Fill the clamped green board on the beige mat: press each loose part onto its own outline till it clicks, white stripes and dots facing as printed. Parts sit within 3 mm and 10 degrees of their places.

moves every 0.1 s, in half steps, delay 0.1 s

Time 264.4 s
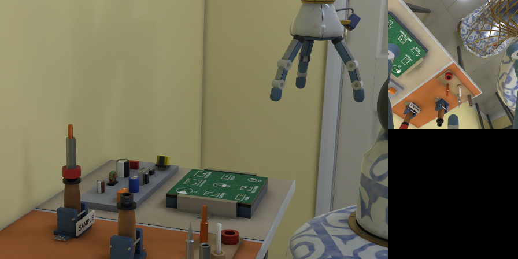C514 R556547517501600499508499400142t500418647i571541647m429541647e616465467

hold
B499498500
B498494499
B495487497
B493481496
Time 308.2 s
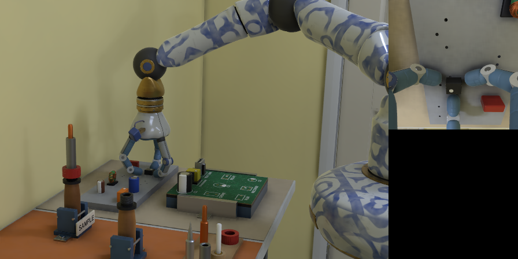C514 R480609585501600499431501572032t500476632i521512633m480512633e553514573

Rm504497500
Rt500504500i496498500m504497500
R500500498t500498500i496498500m504498500
Ri500501500m504498500
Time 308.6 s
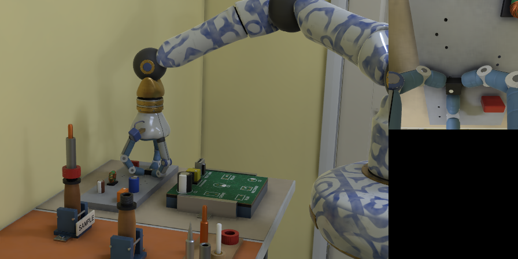C514 R480610585501600499431501572021t500482633i517510633m484509633e553514573

Ri501500500m502499500
R500500500t500510494i488493491m512493491
R500496500t500519487i477486479m522487479
R500492498t500524482i471483469m528484468
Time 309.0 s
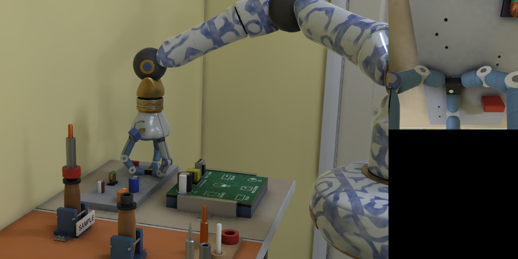C514 R480610585501600499431501572017t500482631i515509631m487507632e553514573

R500484498t500520485i475485475m525486474
R500480498t500521483i473483472m527485471
R498478498
R498478498i473483470
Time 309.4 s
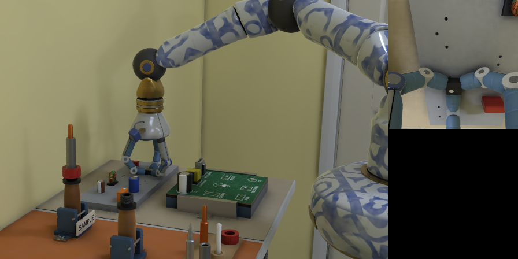C514 R480610585502600499431502572014t500485632i514509632m488507632e553514573

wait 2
R500484498t500512492i484490487m516491487
R500488498t500499500i499500500m501500500
R500494500i501500500m499500500
R500500500500500500500t500498499m499500499
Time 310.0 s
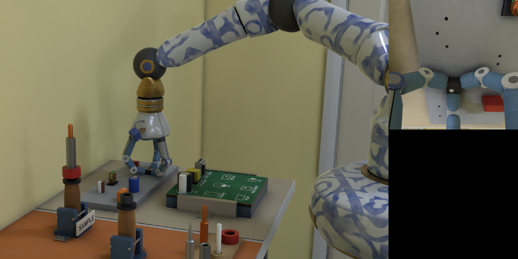C514 R480609585501600499431501572017t500483633i515510633m487508633e553514573

Rt500499499i501500499m499500499
R500502500t500498499i501501499m498501499
Rt500494500i506503500m493504500
Rt500493500i506503500m493504500
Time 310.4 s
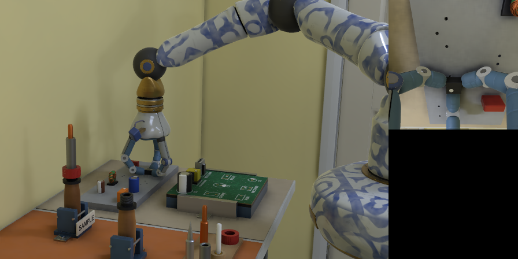C514 R480610585501600499430502572021t500481632i517511632m485508632e553514573

Rt500496500i505501500m495503500
hold
Rt500505500i499498500m503499500
R500500498t500506500i496498500m504498500
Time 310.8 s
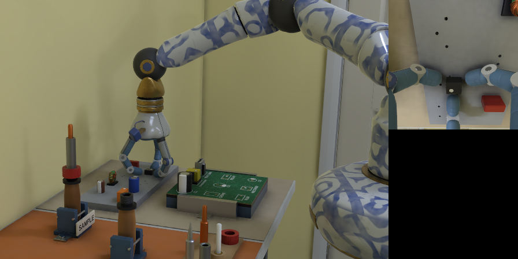C514 R480610585501600499431501572032t500476632i522512632m480512632e553514573

R498500496
R498500498502500502500t500503500i496498500m504498500
Rt500503500i496498500m504498500
Rt500498500m504498500
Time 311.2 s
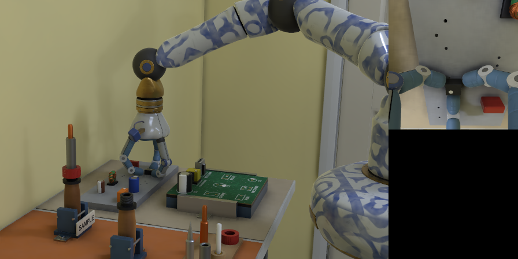C514 R480610585501600500430500572022t500481632i518510632m484509632e553514573

Ri500500501m504497500
Rt500504497i494496496m506496496
R500496498t500515491i482489486m517490485
R500492498t500522484i473484473m526485472
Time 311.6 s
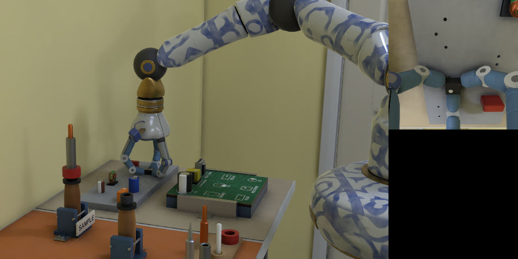C514 R480610585500600500431500572020t500481632i516509632m487508633e553514573

R500486498t500522483i473484471m527484470
R500480498
R498478498m526485471
R498478498
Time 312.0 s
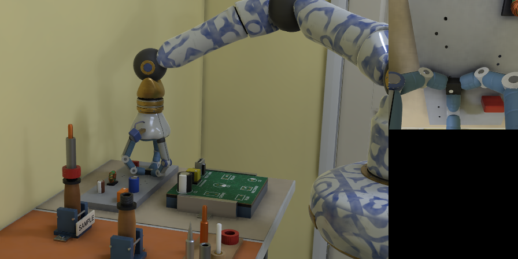C514 R480610585501600500431501572014t500485632i514509632m488507632e553514573

Rt500521482
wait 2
R498484498t500511492i484490487m516491487
R500488498500500500500t500499500i499500500m501500500
R500494500i501500500m499500500
R500500500t500499499i501500499m499500499
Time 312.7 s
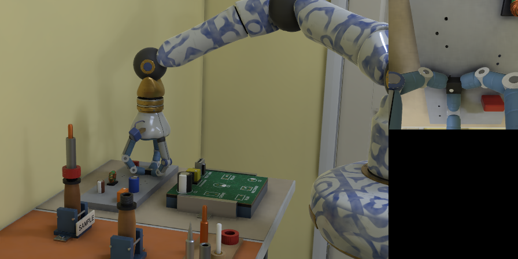C514 R480609585501600500431501572018t500483633i515510633m487508633e553514573

R500504500t500499499i501500499m499500499
Rt500498499i502501499m499501499
Rt500494500i506502500m493504500
Rt500493500i507502500m492505500
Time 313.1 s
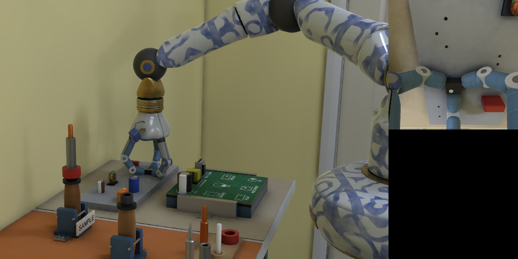C514 R480610585501600500431501572021t500481632i517511632m486509632e553514573

Rt500496501i505502501m493504501
Rm495502501
Rt500505501i499499501m500499501
R500500498t500506501i497498501m503498501
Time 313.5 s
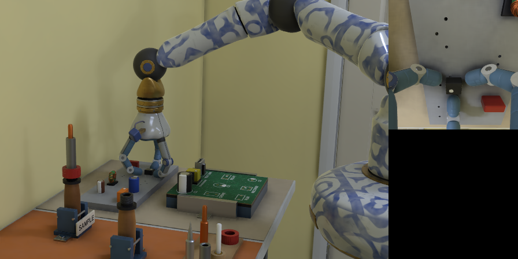C514 R480610585501600500431501572032t500477632i522513632m479512632e553514573

R498500496t500505500i496498500
R498500496500502502500t500504500i496498500m504498500
Rt500503500i496498500m505497500
R500500500500500500500t500498500i496498500
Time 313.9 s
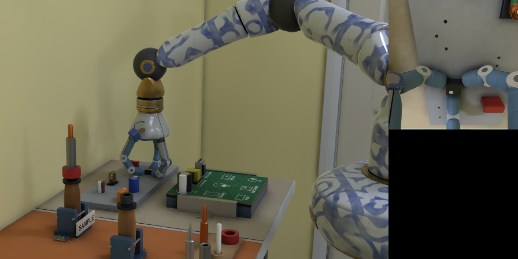C514 R480610585500600500431500572023t500482633i518510632m483510633e553514573

R498500500i500499500m504497500
R498498500t500504497i493496496m507496496
R500494498t500517489i480488483m520489482
R500490498t500525480i470483468m529484467
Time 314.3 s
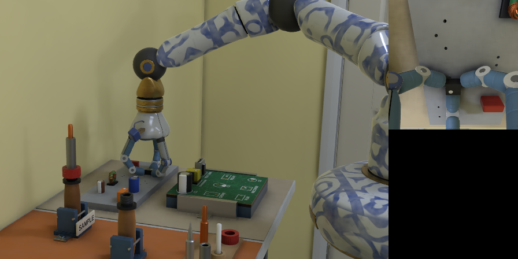C514 R480610585501600500431501572017t500483632i515509632m486508632e553514573

R500484498t500526477i469482463m531482461
R498476498t500525478m530483464
R498472498
R498472498m530483463
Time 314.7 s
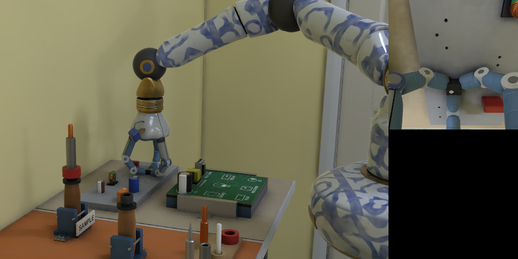C514 R480610585501600499431502572015t500485632i514509632m487508632e553514573

R498472498t500524477
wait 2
R498474498504500508500
R500474498505500514500
R500474498505500516500
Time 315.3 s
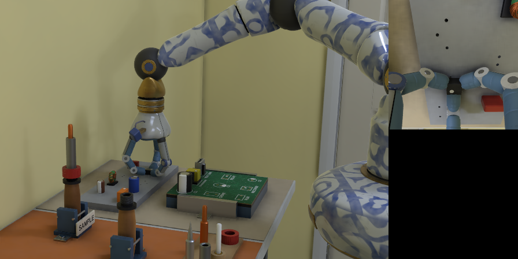C514 R480610585499600500431499572015t500485632i514510633m487508632e554513573

R502476496505500516500
hold
hold
hold
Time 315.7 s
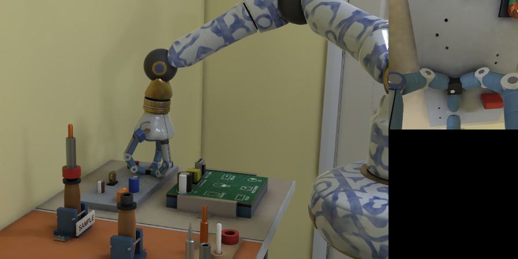C514 R480610585492600502431493572015t500486632i514510633m487508632e558510574

R498474498500500498500
R496474498498500490500
R496476498495500484500
R494476498495500480500
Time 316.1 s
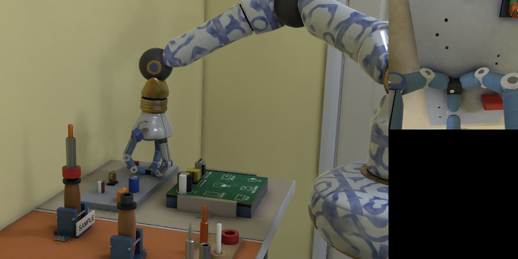C514 R480609585499600500431500572014t500486632i513510633m488508632e554513573

R492476498495500480500
R492476498495500484500
hold
R494478498500502498500t500525474
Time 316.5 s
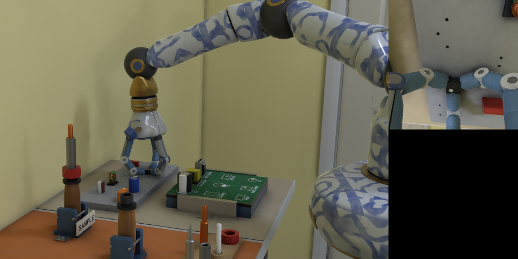C514 R480609585510599497431509572015t500485634i513510633m488507632e549517571

hold
hold
R496482498502500504500t500515488i481488483m519489483
R498488498504500510500t500499500i499500500m501500500
R500494500504500512500i501500500m499500500
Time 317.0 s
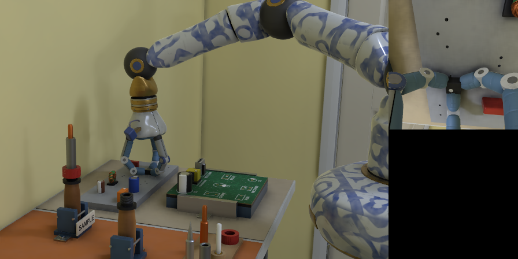C514 R480609585508600497431507572015t500484634i513510633m487507633e550516571

R502498500504502512500t500499500i501501500m499501499
R500502498502502508500t500499499i501500499m500501499
R498502496500500504500t500498499i502501499m499501499
R498500496500496500500t500492499i507503499m494504499
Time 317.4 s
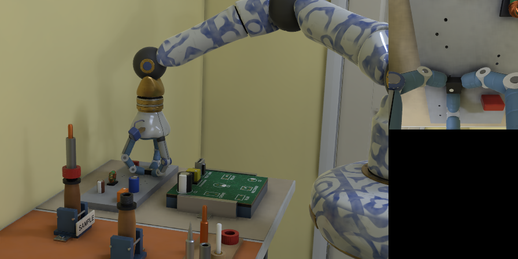C514 R480609585501600500431501572020t500482634i515511633m485509633e553514573

R500500498500490500500t500488499i510504500m490506499
R502498500500482500500t500492499i507502500m490506499
R504498500500476500500t500497500m495502500
R504498500500472500500t500501500i500499500m499500500
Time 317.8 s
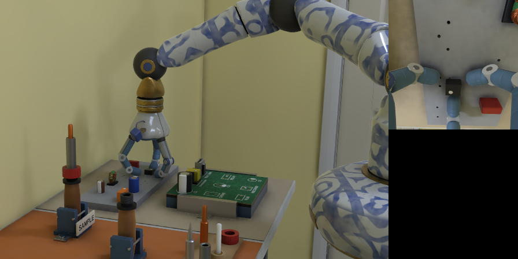C514 R480609585500600500424500566040t500471633i524514633m476514632e554514573

R506500500500468500500m501499500
R508500500500466500500t500501500
R508500500500466500500
R506500500500468500500
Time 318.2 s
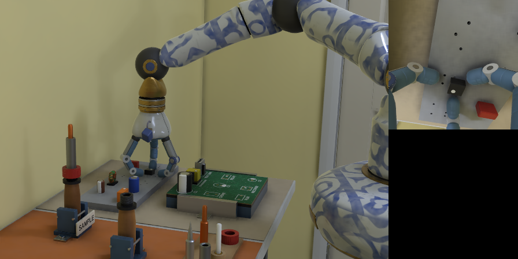C514 R481609584500600500411500546039t500472633i523513633m476514632e555515574

R506502500500472500500
R504502500500480500500
R504500500500486500500
hold
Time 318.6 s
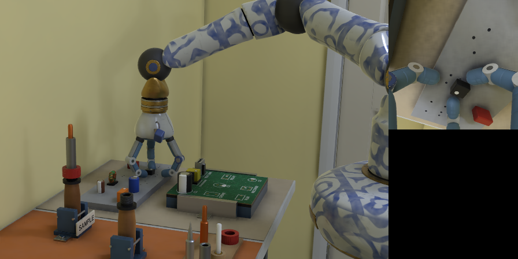C514 R482610584500600500405500531038t500473633i523513633m476514632e556515575

hold
hold
R500500498t500505500i495497500m504497500
Rt500511500i490495500m509495500
R498500498t500511500i490494500m510494500
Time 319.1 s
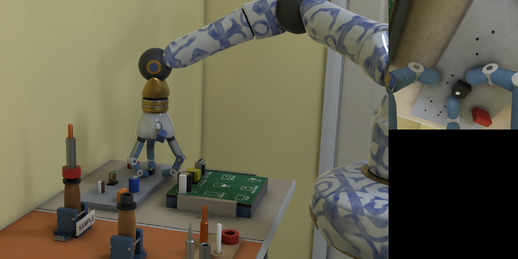C514 R482610584500600500404500528033t500475633i521512633m478513632e557515575

Rt500509500i496498500m509495500
Rt500501500m500501500
Rt500502500m499501500
Rt500502497i491495495m509496495
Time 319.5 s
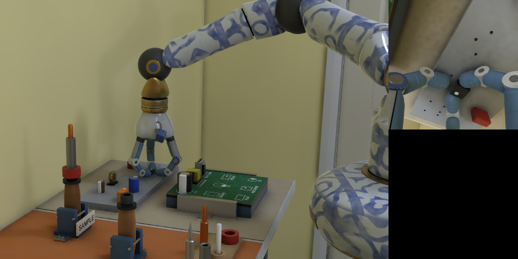C514 R482610584500600500404500528019t500485633i516509633m483509633e557515575

Rt500513489i478488482m523487482
Rt500520482i471483469m531483469
Ri470485468m531484467
R504496498t500511492i473488474m529486472
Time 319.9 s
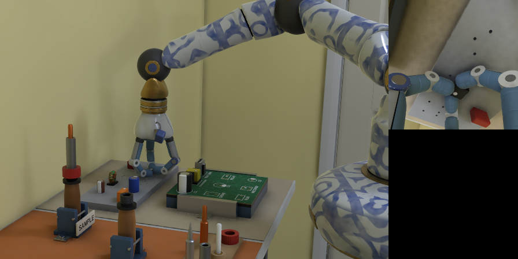C514 R482610584500600500404500528010t500493626i513504631m484507632e556515575

R504494498t500508495i477490479m526488477
R504490498t500504498i480492485m522490483
R504488498t500502499i483494488m519492486
R504486498t500501500i485495489m518492488
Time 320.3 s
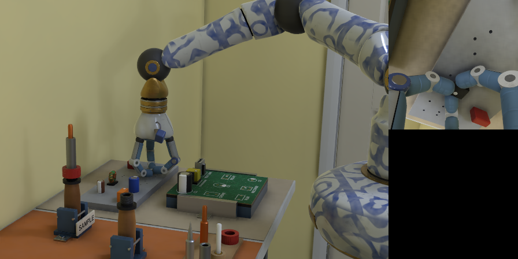C514 R482610584500600500404500528010t500493627i514504632m484507633e556515575

R504486498500500500500t500499500i486496490m516494489
R504486498t500498501i488497491m514495490
Rt500497501i490498492m512496491
Rt500497502i491498493m511497493
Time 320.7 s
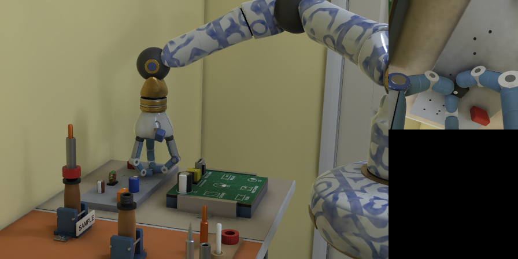C514 R482609584501600500404501528011t500491628i514505633m484507634e556515575

Rt500496505i497501499m505500499
Rm506500498
Ri496501498m507499498
Ri495500496m508498496
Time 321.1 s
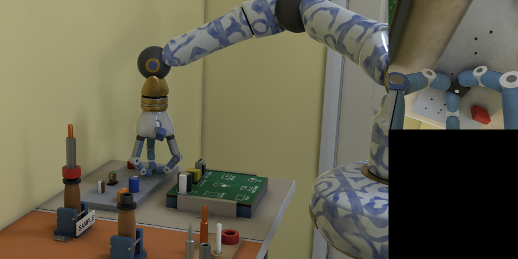C514 R482608584501600500404501528016t500487633i515508635m484509635e557514575

Ri494499496m509497496
Ri493499495m509497495
Ri492499494m510496494
hold
Ri491499493m511496493
Ri490498493m511496492
Ri490498492m512495491
Rt500497500i491500492m510496491
R500494498t500491500i496503492m505500492
R500498498t500491500i498504492m503501492
Ri499505492m503501492
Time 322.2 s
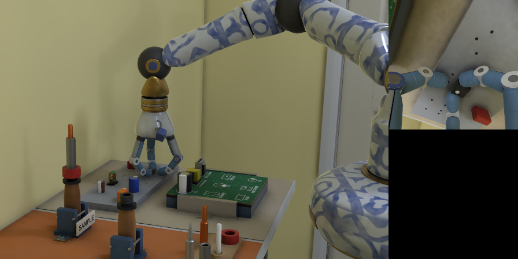C514 R483609584501600500404501528022t500480633i516509632m484509632e556515575

R498494498i499504494m502501495
R496494498i499504495m501501497
R498498498t500499500i499502497
R498504496i501501500m501501499
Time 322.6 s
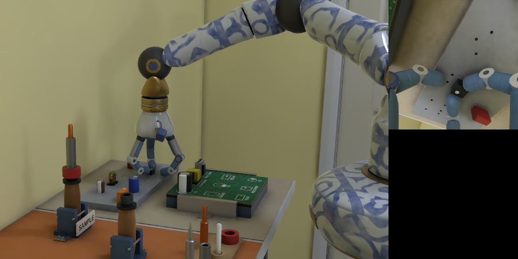C514 R482609584500600500404500528026t500477633i516513627m482510628e556515575

R498504494i501501502m501501500
R498504492i502499504m501502502
R498502492i503498505
Rm502502502
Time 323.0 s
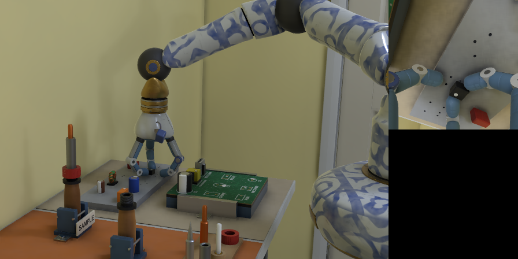C514 R482609583500600500404500528029t500477633i518513630m480511630e556515575

R498502494m503501502
R498502494m503501502
R500500496m504501501
R500498496
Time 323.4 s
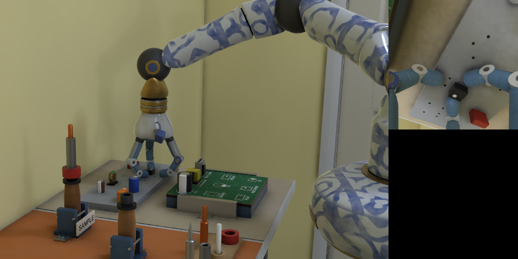C514 R482609583500600500404500528031t500477633i520511632m478512633e556515575

hold
Rm505500499
Rm506500499
hold
Rm506500498
hold
Rm506500497
Rm507500497
R500502500
R502502504
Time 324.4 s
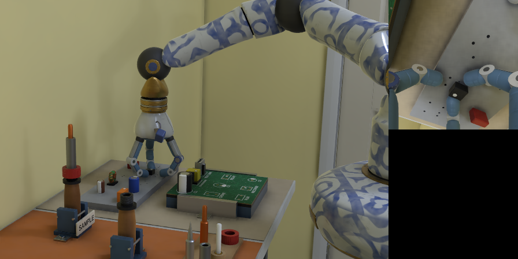C514 R482609583500600500404500528030t500477633i520511632m479512633e556515575

R502502504
R500502504m505499498
R500502502m504499498
Rm503499498
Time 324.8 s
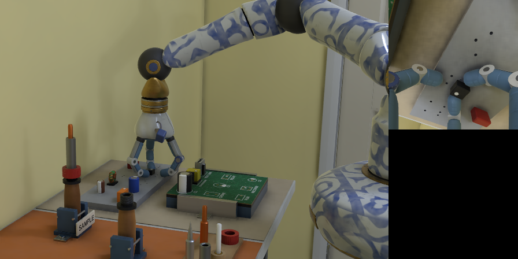C514 R482610584500600500404500528028t500477633i520511632m483512632e556515575

Rm502500499
Rm501500499
hold
Rm500499500
R500500498
R500498496m499500500
R498498494
R498496492
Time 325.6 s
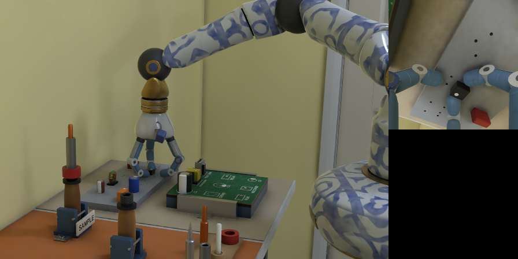C514 R482609584500600500404500528030t500477633i520511632m480512632e556515575

R498494490m501499500
hold
Rm503499499
hold
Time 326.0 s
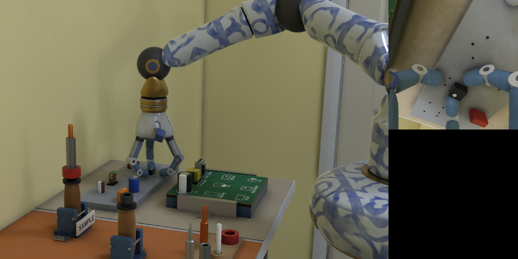C514 R482609583500600500404500528032t500477633i520511632m477512634e556514575

Rm505499498
Rt500497500i503502500m503501498
R500500502
R502500506t500497500m503502497
R502502508
R502502508m501501498
R502504506
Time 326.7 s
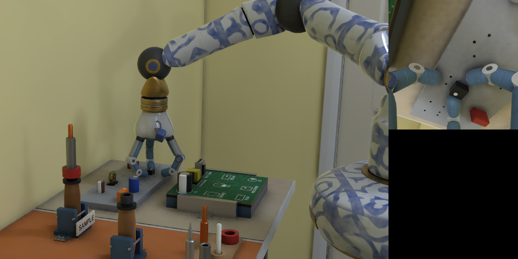C514 R482609584500600500404500528035t500474633i523513632m480513631e556515575

Rm498500501
Rm498500502
hold
Rm499500501
hold
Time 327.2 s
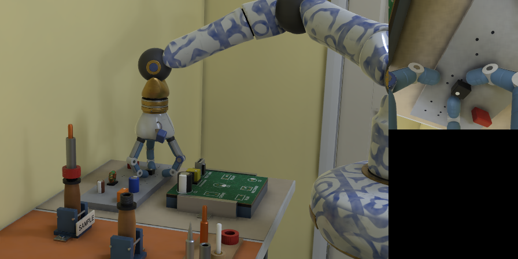C514 R482610584500600500404500528037t500473633i523513632m478514633e557515575

hold
R502500506
R502498510
R502496510
R502494504
R500496496
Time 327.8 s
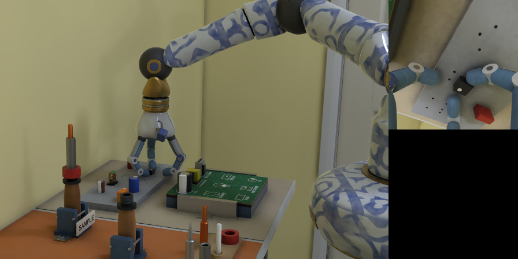C514 R483609586500600500404500528037t500473633i523513633m478513633e557515576

R498498490
R496504490
R498506496
R502502504
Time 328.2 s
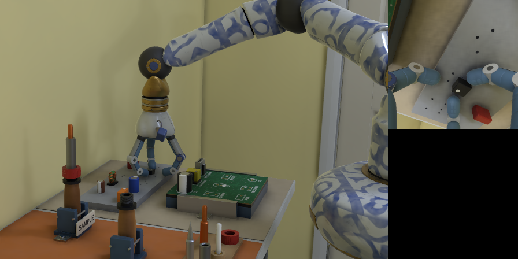C514 R482609584500600500404500528037t500473633i523514632m478513633e556515575

R504498510
R502496510
R500496504
R498496496
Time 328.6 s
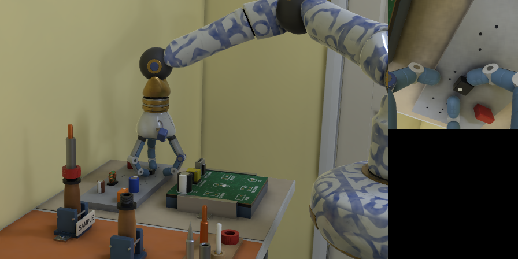C514 R483609586500600500404500528037t500473633i524513633m478513633e557515576

R498498490
R498502490
R500506496
R502504504
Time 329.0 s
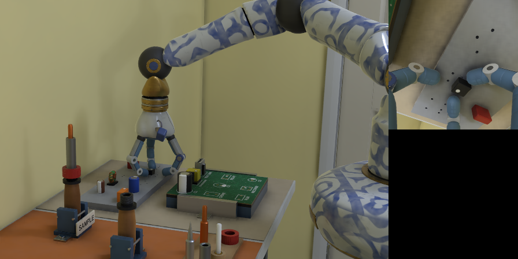C514 R482609584500600500404500528037t500473633i523514632m478513633e557515575

R502500508
R502496508
R502494506
R500496498
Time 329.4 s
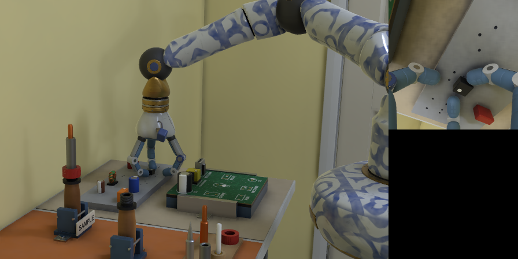C514 R483609586500600500404500528037t500473633i523513632m478513633e557515576

R498500490
R496502490
R498504496
R502502504
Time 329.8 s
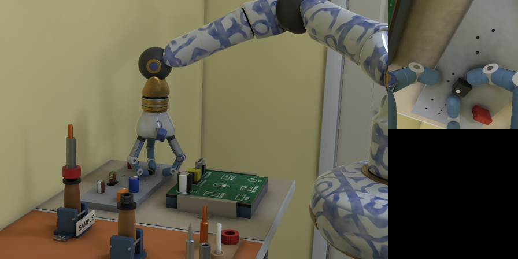C514 R482609584500600500404500528037t500473633i523514632m478513633e557515575

R504500508
R502496508
R500494506
R498496496
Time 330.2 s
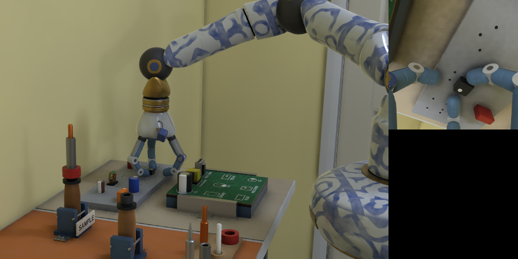C514 R483609586500600500404500528037t500473633i523514632m478513633e557515576

R498500490
R498504490
R500504496
R500504498
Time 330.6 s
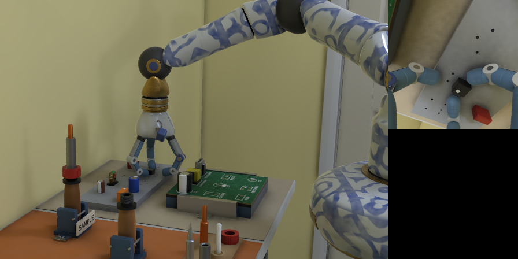C514 R482609585500600500404500528037t500473633i523514632m478513633e557515575

hold
hold
hold
R502498506
R502498510m499500500
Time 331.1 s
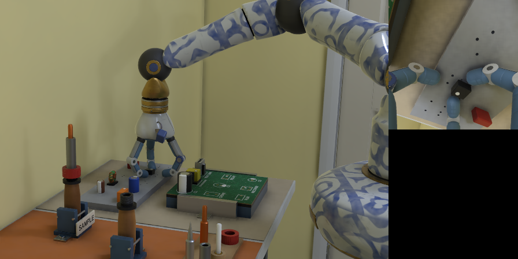C514 R482610584500600500404500528037t500473633i523513632m477513633e557515575

R502496510
R500494504
R498498494
R497504486
